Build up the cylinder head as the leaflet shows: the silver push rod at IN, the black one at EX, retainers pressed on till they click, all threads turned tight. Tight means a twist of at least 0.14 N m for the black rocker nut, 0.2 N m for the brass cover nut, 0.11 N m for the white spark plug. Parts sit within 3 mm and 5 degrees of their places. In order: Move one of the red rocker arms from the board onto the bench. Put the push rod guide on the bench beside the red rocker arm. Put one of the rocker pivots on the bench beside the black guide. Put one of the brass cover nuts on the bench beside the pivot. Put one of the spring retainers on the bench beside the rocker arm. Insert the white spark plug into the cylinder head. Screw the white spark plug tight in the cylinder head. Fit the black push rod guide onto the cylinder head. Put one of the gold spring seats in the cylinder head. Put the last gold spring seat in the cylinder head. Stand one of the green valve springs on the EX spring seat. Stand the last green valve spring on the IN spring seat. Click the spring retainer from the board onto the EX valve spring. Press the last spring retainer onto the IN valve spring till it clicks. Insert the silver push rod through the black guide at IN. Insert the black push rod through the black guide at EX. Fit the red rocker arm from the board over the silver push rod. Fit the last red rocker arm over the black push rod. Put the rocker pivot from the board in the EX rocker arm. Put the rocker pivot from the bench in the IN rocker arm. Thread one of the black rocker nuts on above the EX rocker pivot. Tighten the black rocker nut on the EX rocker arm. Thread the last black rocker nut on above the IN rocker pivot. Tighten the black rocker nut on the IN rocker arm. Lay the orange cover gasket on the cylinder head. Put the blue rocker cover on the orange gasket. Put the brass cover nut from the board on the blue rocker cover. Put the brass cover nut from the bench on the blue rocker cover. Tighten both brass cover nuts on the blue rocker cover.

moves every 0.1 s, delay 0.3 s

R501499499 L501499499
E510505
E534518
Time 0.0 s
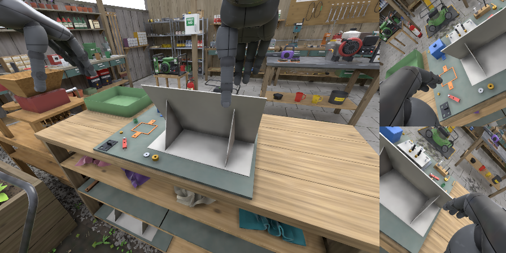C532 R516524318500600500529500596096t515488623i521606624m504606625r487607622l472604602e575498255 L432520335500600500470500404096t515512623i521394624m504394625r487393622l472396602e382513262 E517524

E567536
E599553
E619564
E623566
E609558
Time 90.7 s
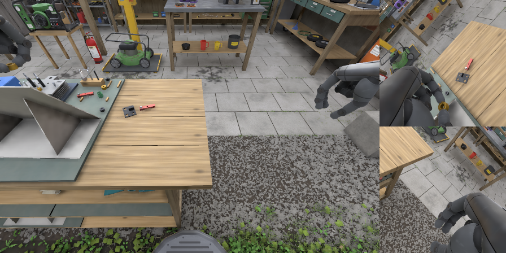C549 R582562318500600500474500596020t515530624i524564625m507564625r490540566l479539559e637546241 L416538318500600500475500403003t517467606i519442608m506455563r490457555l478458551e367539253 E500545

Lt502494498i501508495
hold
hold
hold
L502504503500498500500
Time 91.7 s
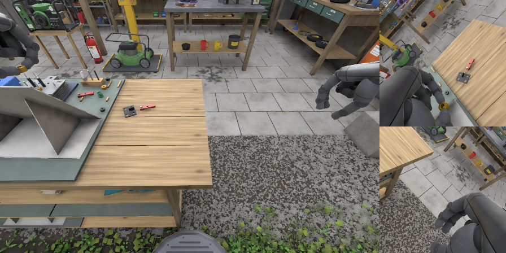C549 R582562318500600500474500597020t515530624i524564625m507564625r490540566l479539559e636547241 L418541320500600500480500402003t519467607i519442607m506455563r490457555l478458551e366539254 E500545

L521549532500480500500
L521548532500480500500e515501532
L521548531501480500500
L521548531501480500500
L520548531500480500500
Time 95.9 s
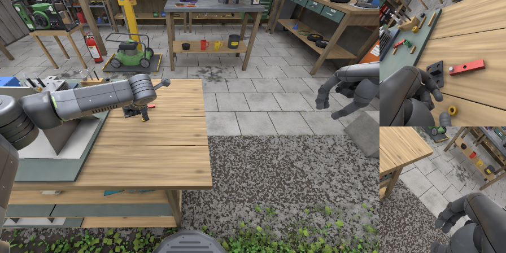C549 R582563318500600500474500597020t515530624i524564625m507564625r490540566l479539559e636547241 L448615366500600500571500429011t517472606i518435607m506457574r490460566l479461559e402557301 E500545

hold
hold
L498499498
hold
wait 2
Lt500501501i500499502m500500501
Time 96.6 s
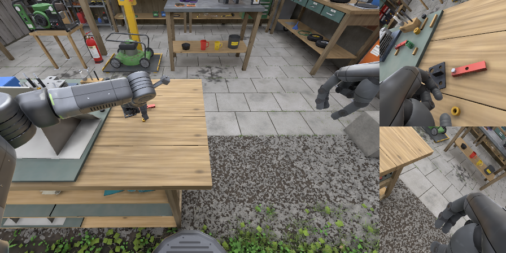C549 R582563318500600499474500597020t515530624i524564625m507564625r490540566l479539559e636547241 L448615365500600500571500429012t517472606i518434607m506457574r490460566l479461560e402557301 E500545

Lt501506508i499491511m499502510
Lt500520517i500476518m498489532
Lt498532515i504467513m499460546
Lt498531507i506474504m501440537
Lt500519501i506488500m502449517
Lt499508499m501477502
Lt499503499i502497499m500491499
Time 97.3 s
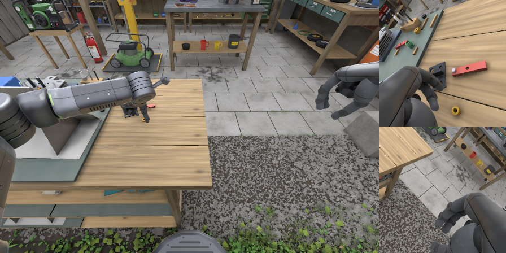C549 R582563318500600499474500597020t515530624i524564625m507564625r490540566l479539559e636547241 L448615365500600500571500429064t516498624i519404626m504433617r490460566l479461560e402557301 E500545

hold
hold
hold
Li500496499
hold
hold
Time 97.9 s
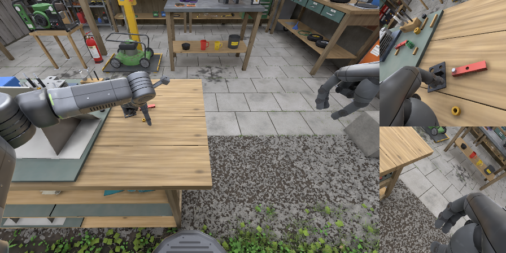C549 R582563318500600499474500597020t515530624i524564625m507564625r490540566l479539559e636547241 L448615365500600500571500429096t515512623i524398626m506394625r490460566l479461560e402557301 E500545

hold
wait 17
L499493499t500489501i500507501m500506500
L499486499t500484501i500513501m500512500
L499474500t500484501i500514500m500513500
L499465500t500486501i500511500m500513501
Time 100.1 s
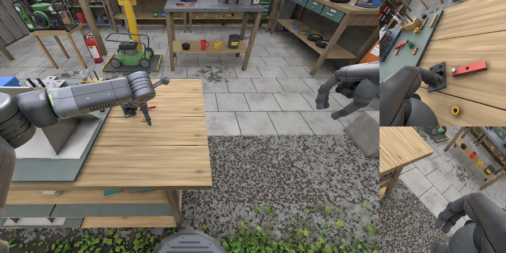C549 R582563318500600499474500597020t515530624i524564625m507564625r490540566l479539559e636547241 L448614365500600500571500429096t515509623i524396625m506395625r490460566l479461560e402557301 E500545

L499458499t500486500i500512500m500513500
L499455499t500488500i500513500m500512500e500477499
L499453499t500490500i500512500m500512500e501476499
L500453500t500498500i500505500m500510500e504477500
L500454500t500498500i500505500m500505500e504478499
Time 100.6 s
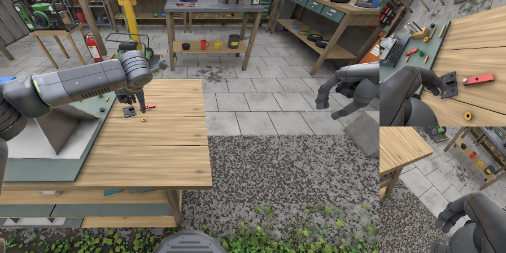C549 R582563318500600499474500597020t515530624i524564625m507564625r490540566l479539559e636547241 L448596365500600500571500429052t515485624i524419625m506417625r490460566l479461560e401549301 E500545

L499454499t500501500i500501500m501500500e505477499
L496455498t500495499i500504499m500501499r500500499l500500499e503475496
L491458496t500501500i500501500m500501500r499500500l500499500e499472492
L480463491501501499500t500495500i500502500m500503500r500500499l500500499e487476485
L467472485501502498500t500500501i500500501m500501500r500500501l500500501
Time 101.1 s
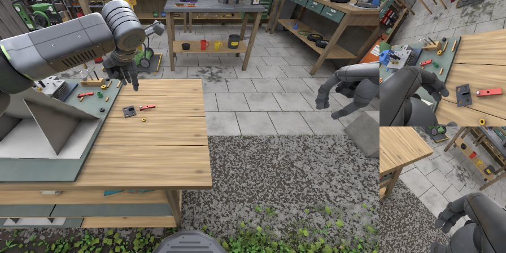C549 R582563318500600499474500597020t515530624i524564625m507564625r490540566l479539559e636547241 L448572365500600500571500429040t515481624i524427625m506425625r490460566l479461560e403536300 E500545

L454478479502503497500t500496500i500501500m500501500r500500501l501500500
L447483476503503496500t500501500i500499500
L444485475503503496500
L443484474502503497500i500499500
L444484474502503497500e465507455
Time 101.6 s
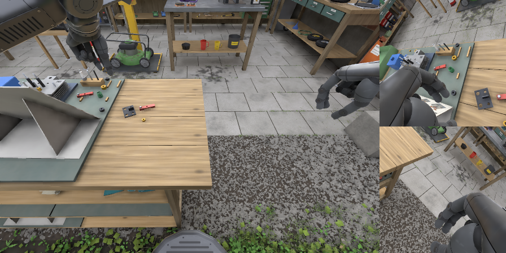C549 R582562318500600499474500597020t515530624i524564625m507564625r490540566l479539559e636546241 L430557357504600503568500427035t515477625i524428625m506427625r490460566l479461560e388531287 E500545

L445485475502503497500
L443485474502503497500
L443485475502503497500
L444485475503503496500
L445485476503503496500
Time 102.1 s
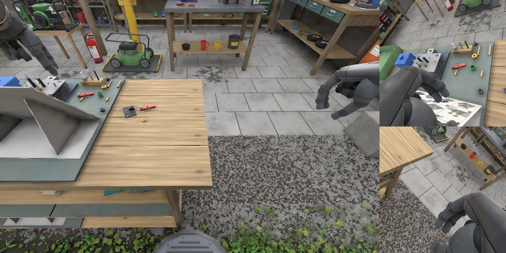C549 R582563318500600500474500597020t515530624i524564625m507564625r490540566l479539559e636547241 L400550344510599507564499423037t515479625i524427625m506427625r490460566l479461559e370537264 E500545

L445485475502503497500
L445485475502503497500
L444485475503503497500
L445485476503503497500
L444485476502503497500
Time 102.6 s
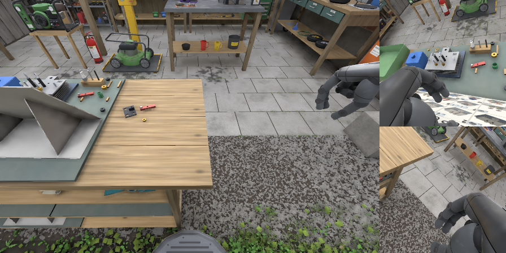C549 R582563318500600500474500597020t515530624i524564625m507564625r490540566l479539559e636547241 L371542331518598511559498419037t515479625i524427625m506427625r490460566l479461559e363544246 E500545

L444485476502503497500
L444485476503503498500
L446486476503503498500
L447486477502503497500e505482509
L451490479502503498500
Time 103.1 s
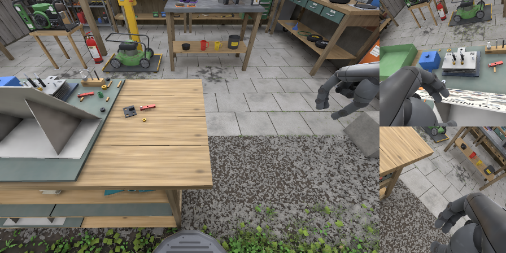C549 R582562318500600500474500597020t515530624i524564625m507564625r490540566l479539559e636547241 L341534318524596515554499416037t515479625i524427625m506427625r490460566l479461559e363545241 E500545

L460500482501502499500
L473514488501501499500
L485527494
L494538498
L499544500
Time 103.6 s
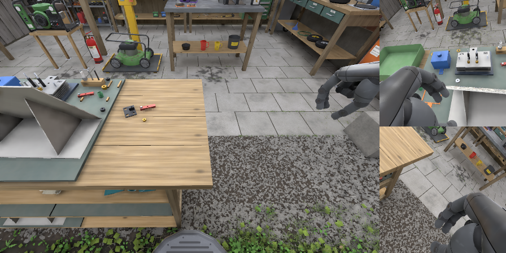C549 R582562318500600500474500597020t515530624i524564625m507564625r490540566l479539559e636547241 L319532308530594517550499414037t515479625i524427625m506427625r490460566l479461559e365537246 E500545

L501544501
L502545501
L502545501
L502544500
L501545500500500500500
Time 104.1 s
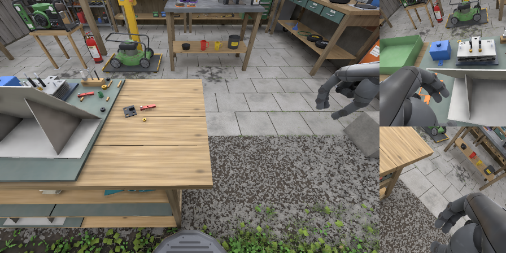C549 R582562318500600500474500597020t515530624i524564625m507564625r490540566l479539559e636547241 L317556307530594517550500414037t515479625i524427625m506427625r490460566l479461559e362551232 E500545

L501545501
L501545501e502510485
Re501503502 L501545501e502510487
L501545501e503508490
L501542501
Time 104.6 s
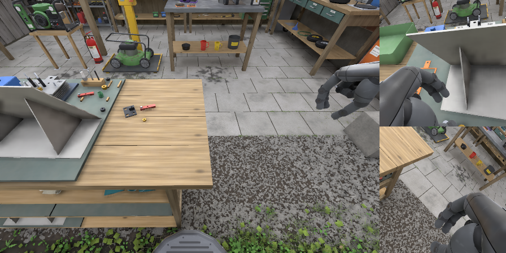C549 R582562318500600500474500597020t515530624i524564625m507564625r490540566l479539559e636547241 L317580307530594517550500413037t515479625i524427625m506427625r490460566l479461559e362556221 E500545

L501543500
L501537500
L501528501
L501518501
L501509501
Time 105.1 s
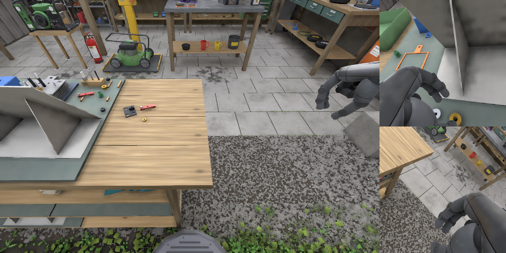C549 R582562318500600500474500597020t515530624i524564625m507564625r490540566l479539559e636547242 L317602307530594517550500413037t515479625i524427625m506427625r490460566l479461559e363559218 E500545

hold
L501500501
hold
hold
hold
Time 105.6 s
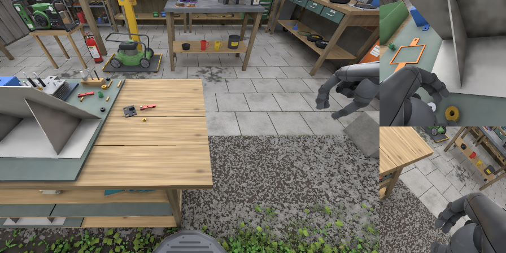C549 R582562318500600500474500597020t515530624i524564625m507564625r490540566l479539559e636547242 L317609307530594517550500414037t515479625i524427625m506427625r490460566l479461559e363559218 E500545

hold
hold
L503498502
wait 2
L501500501
L501504501
L502509502
L502513502
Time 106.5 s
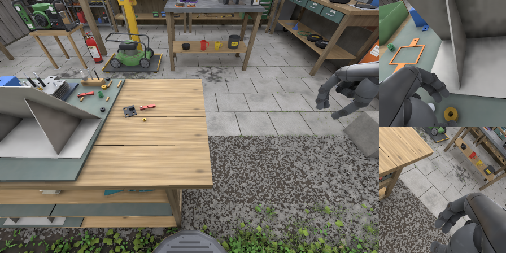C549 R582562318500600500474500597020t515530624i524564625m507564625r490540566l479539559e636547242 L317609307530594517550500414037t515479625i524427625m506427625r490460566l479461559e363559218 E500545

L502515501
L501512501
L501507501
L501503501
hold
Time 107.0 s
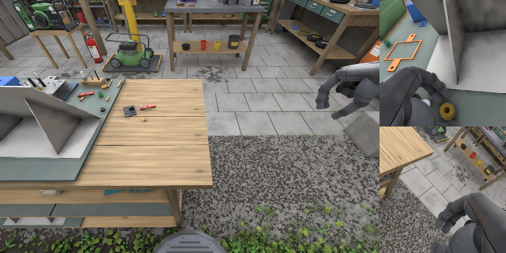C549 R582562318500600500474500597020t515530624i524564625m507564625r490540566l479539559e636547242 L318616307530594517550500414037t515479625i524427625m506427625r490460566l479461559e363559218 E500545

Lm500499501
Lt500497500i500503500m500501501
Lt500495500i500505500m500503501
Lt500495500i500505500m500504501
Lt500495500i500505500
Lt500495500i500505500m500505500
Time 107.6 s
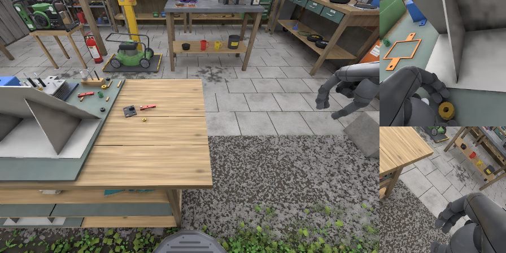C549 R582562318500600500474500597020t515530624i524564625m507564625r490540566l479539559e636547242 L317616308529594518550501414034t515478625i524429625m506428625r490460566l479461559e363559219 E500545

Lt500495500i500505500m500505500
Lt500495500i500505500m500505500
Lt500501500i500500499m500505501
Li500500499m500505500
Lt500495499i499503500m500501500
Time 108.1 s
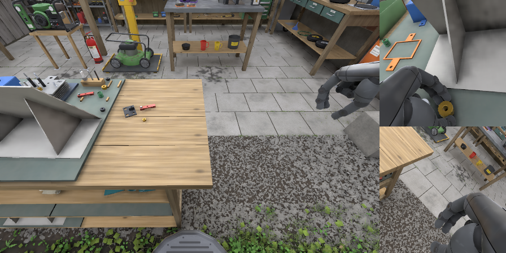C549 R582562318500600500474500597020t515530624i524564625m507564625r490540566l479539559e636547242 L318616308529594518550501414021t515471625i524436626m507434625r490460566l479461559e363559219 E500545

Lt500488497i499506499m499501499r500500498l500500499
Lt501483495i499508498m499504498r500500497l500500497
Lt501483495i499509497m499505498r500500497
L500501499t502485496m500506498r500500497l501500497
L500500499r500500497
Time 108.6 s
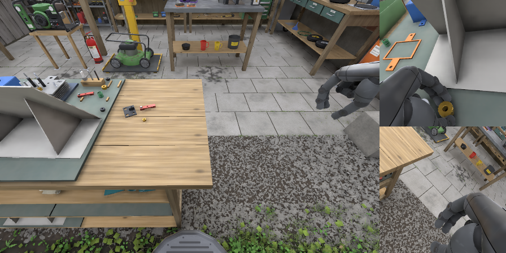C549 R582562318500600500474500597020t515530624i524564625m507564625r490540566l479539559e636547242 L318616308530594518550501414019t515470625i524437626m506435625r490460565l479461559e363559219 E500545

Lr500500497l501500498
Lr500500497l500500498
Lt502487496l500500498
Lt502485496r500499497l500500498
L500499501l500499498
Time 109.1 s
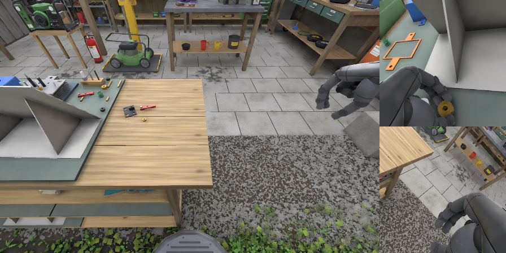C549 R582562318500600500474500597020t515530624i524564625m507564625r490540566l479539559e636547242 L318616308530594517550500414018t515469624i524437625m507435625r490460561l479461555e363559219 E500545

L500496501
L501490501t502487497i498508498m499505499r499499499
L501479501t501490497i499507498m499504499l500499499
L501468501r500499499
L502460501t501489497r500499499l500499499
L502455501t502487496i498508498r500499499e500500501
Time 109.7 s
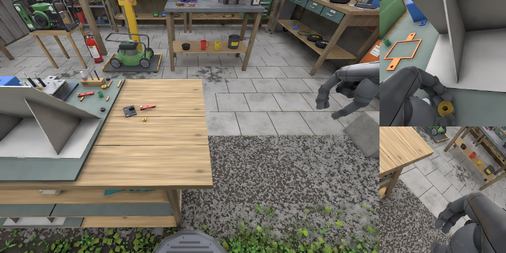C549 R582562318500600500474500597020t515530624i524564625m507564625r490540566l479539559e636547242 L318614307530594517550500414018t515470625i524437626m506435625r490459557l479460552e363559218 E500545

L501452502t502486496m500505498r500498499e499499504
L501451502t502485496i498509498e499497507
L501452501i499510497
L501451502
L501453501
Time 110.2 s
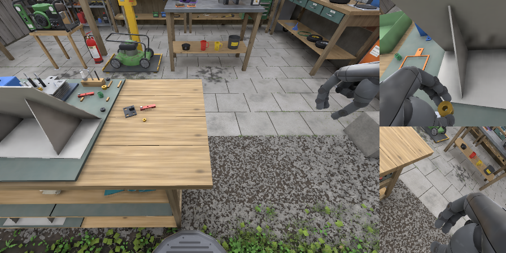C549 R582562318500600500474500597020t515530624i524564625m507564625r490540566l479539559e636547242 L318592308530594517550500414018t515469624i524437626m506435625r490457556l478458551e363558219 E500545

L502451502
L502451502
L502452502
L505455502
L510459505
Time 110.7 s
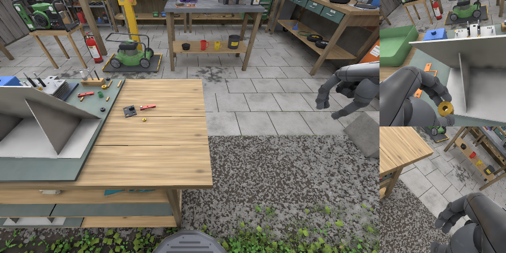C549 R582562318500600500474500597020t515530624i524564625m507564625r490540566l479539559e636547242 L318566307530594517550500414018t515470625i524437626m506435625r490457556l478458551e362553228 E500545

L522468510
L535479515
L548488519
L556495522
L560498524
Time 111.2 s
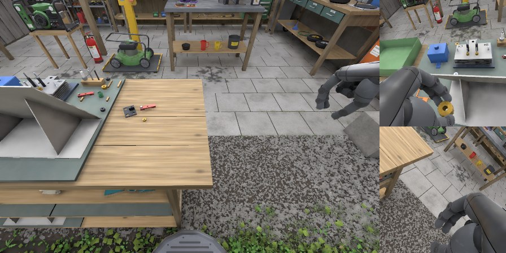C549 R582562318500600500474500597020t515530624i524564625m507564625r490540566l479539559e636547241 L324546310530594517551500414018t515470625i524437626m506435625r490457556l478458551e362549235 E500545

L561499525
L561498525
L561498525
L560498524
L559498524e504491520
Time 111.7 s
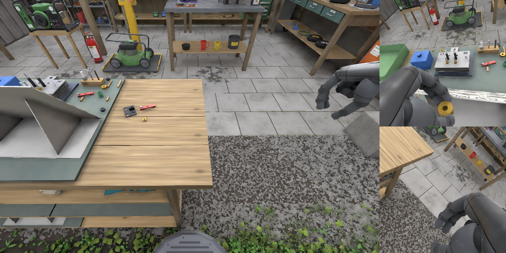C549 R582562318500600500474500597020t515530624i524564625m507564625r490540566l479539559e636547242 L353544322529594517551500414018t515470625i524437626m506435625r490457556l478458551e362550235 E500545

L559498524e505488523
L561497524t501488497i498509497m500504499e506486528
L560498524t501489497i498508497m500503499e509485533
L560498524t501490497e511485535
L559498524i498507498e514483536
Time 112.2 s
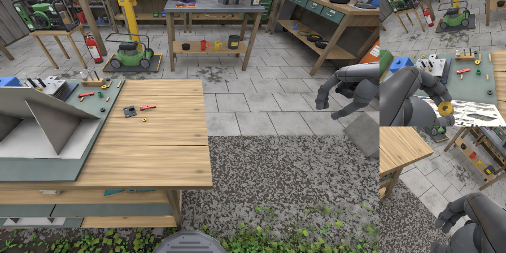C549 R582563318500600500474500597020t515530624i524564625m507564625r490540566l479539559e636547241 L385544334529594517550500414018t515470625i524437626m506435625r490457556l478458551e364545246 E500545

L559498524t502488497i498508498
L559498523t502489497i499507498
L557500523
L548507519
L537516514
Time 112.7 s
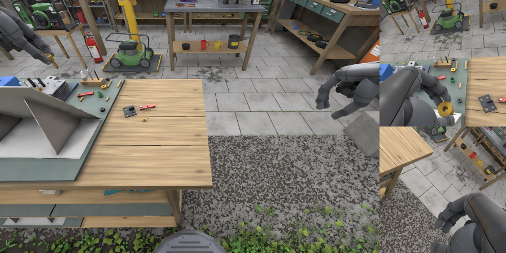C549 R582562318500600500474500597020t515530624i524564625m507564625r490540566l479539559e636547241 L416543347529594517550500414019t515470625i523437626m506435625r490457556l478458551e372536266 E500545

L521528508
L508538503e497511500
L500543500
L499545499
L499546499
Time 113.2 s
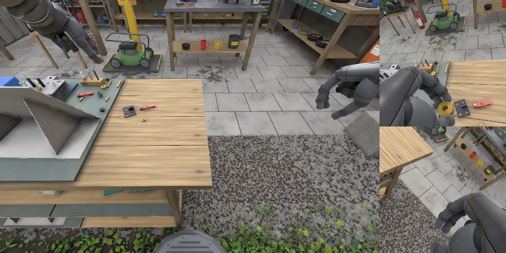C549 R582563318500600500474500597020t515530624i524564625m507564625r490540566l479539559e636547241 L436550354529594517550500414018t515470625i524438625m506435625r490457556l478458551e378535277 E500545

L499546499
L499546499
L500546499e497514497
L499546500
L499546500
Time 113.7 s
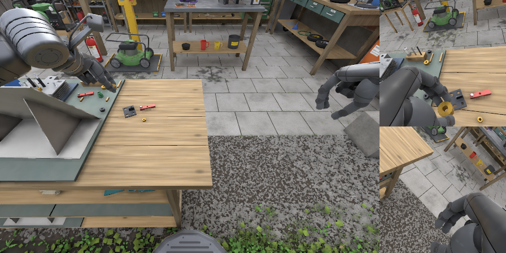C549 R582563318500600500474500597020t515530624i524564625m507564625r490540566l479539559e636547241 L436574355530594517550500414018t515470625i524438625m506435625r490457556l478458551e375544275 E500545

L500546499
L500544499
L500539499
L500534500e501510502
L499527500
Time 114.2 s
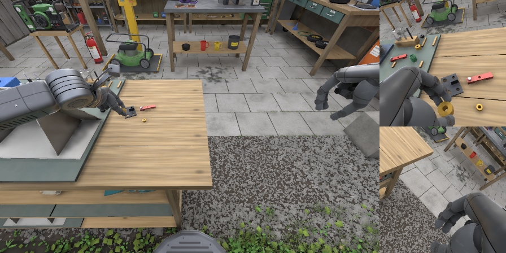C549 R582563318500600499474500597020t515530624i524564625m507564625r490540566l479539559e636547241 L436602355530594517550500414018t515470625i524438625m506435625r490457556l478458551e374555274 E500545

L499522500
L499516499
L500512499
L500507500
L500504499
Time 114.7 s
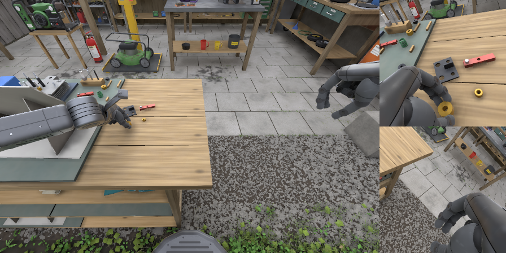C549 R582562318500600500474500597020t515530624i524564625m507564625r490540566l479539559e636547241 L436617355530594517550500414018t515470625i524438625m506435625r490457556l478458551e374560274 E500545

Lt501488497i498508498m501502500
Lt501486496i498509497
Lt501485496m500503500
hold
Lt501489497i499507498
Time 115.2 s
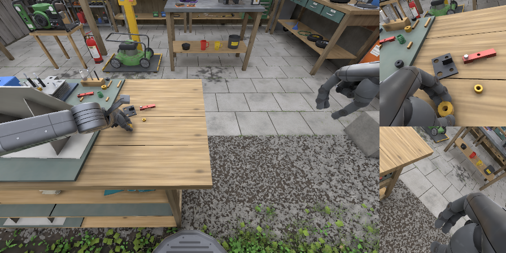C549 R582562318500600500474500597020t515530624i524564625m507564625r490540566l479539559e636547241 L436619355530594518550500414018t515470625i523438625m507436624r490457556l478458551e374560275 E500545

Lt500496499i500502499m500501500
Lt500501500i500499500m500499500
Lt500501500i500499500m500498500
Lt500502500i500498500m500497500
Lt500502500i500498500m500497501
Lt500506500i500493500m500493502r500501501l500501501
Li500493500m500489502r500501502
L499502500m500487503r500502506l500501504
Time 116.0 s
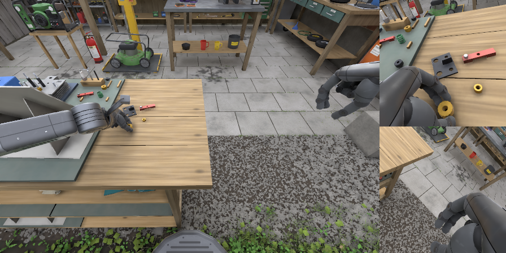C549 R582562318500600500474500597020t515530624i524564625m507564625r490540566l479539559e636547241 L436619355530594518550500414022t515473625i524435625m506435623r490457556l478458551e374560275 E500545

Lm500487503r500501504
Lm500488503r500502506l501501506
L498497500m500489503r500501505
L498490500m500490503l501501504
L499484501
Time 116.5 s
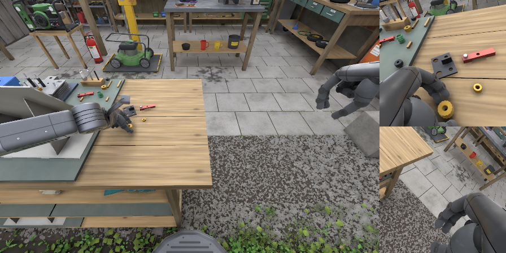C549 R582562318500600500474500597020t515530624i524564625m507564625r490540566l479539559e636547241 L436619355530594518550500414035t515478625i524428625m506427624r490459562l478460555e374560275 E500545

L500481500m500505500r500500501
L500486499m500509499
Lm500509499
Lm500505499
hold
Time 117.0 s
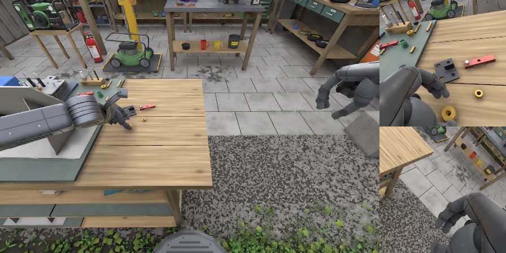C549 R582562318500600500474500597020t515530624i524564625m507564625r490540566l479539559e636547241 L436612355530594517550500414038t515479625i524428625m506423626r490460566l479461559e374558274 E500545

hold
hold
L499500499
L498500499
hold
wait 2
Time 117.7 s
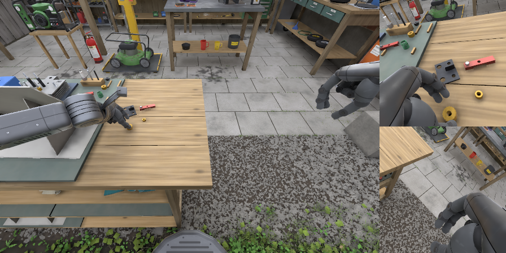C549 R582562318500600500474500597020t515530624i524564625m507564625r490540566l479539559e636547241 L436613354530594517550500414035t515479625i524428625m506428625r490460566l479461559e374558274 E500545

Lt500501500i500498501m500501500
Lt500508501i499490502m499510494
Lt500520501i496478501m499525477
Lt500528499i493473498m499525462
Lt500525497i494478496m502514463
Li495488497m501504477
Lm500502490
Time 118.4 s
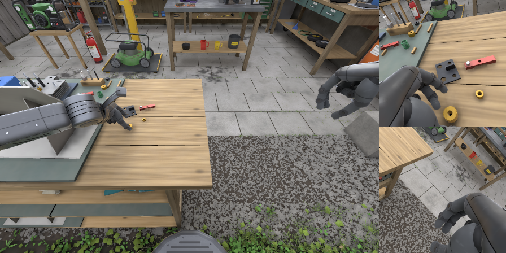C549 R582562318500600500474500597020t515530624i524564625m507564625r490540566l479539559e636547241 L436613354530594517550500414053t515497626i520406627m505452601r490460566l479461559e374558274 E500545

Lm500501494
Lm500500495
L500497500t500489502i500505502
L500491499t500484501i500511502
L500481499t500485498i500511502e500491500
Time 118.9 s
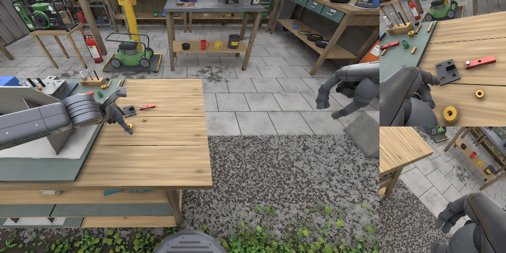C549 R582562318500600500474500597020t515530624i524564625m507564625r490540566l479539559e636547241 L436613354530594517550500414072t515512623i515394624m506456575r490460566l479461559e374558274 E500545

L499470500t500489492i500512498e499486499
L500462500t501489485i500510492e499485499
L500456500t501490486i500510487e500484500
L500453500t501490490i501511485
L499454500i501510490
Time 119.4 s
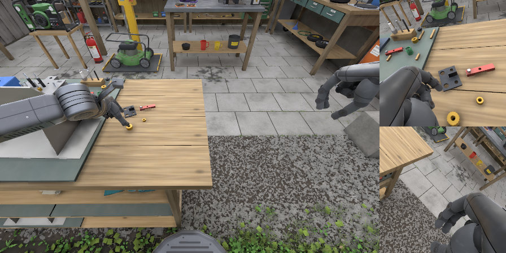C549 R582563318500600500474500597020t515530624i524564625m507564625r490540566l479539559e636547241 L436601355530594517550500414040t515490616i515413623m506456574r490460566l479461559e373554273 E500545

L500454500i500503498
L500453500t500495499i499499503r500500499
L500453500t500499500i501503499r499500500
L500454500t500498500i500501497e505481503
L499453500i500500497r500500501e506478503
